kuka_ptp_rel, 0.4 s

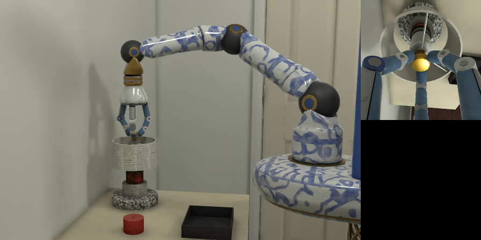R joints 26 55 62 73 -47 79 -137, 613 54 233, -1 0 -100, -98 18 1, 24, tips 0 -19 146, 16 10 147, -19 12 147. Torso joints 565. Base. Camera -10 1356 489, 33 -93 -15, -94 -34 0

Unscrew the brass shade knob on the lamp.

PTP_REL {A1 0.12, A2 -0.13, A3 0.04, A4 0.22, A5 0.05, A6 -0.08, A7 -0.15}
GRIP(34.2)
SET_thumb({thumb_x 0.0, thumb_y -5.7, thumb_z 0.1})
SET_index({index_x 5.8, index_y 4.1, index_z 0.4})
SET_middle({middle_x -5.1, middle_y 1.9, middle_z -0.5})
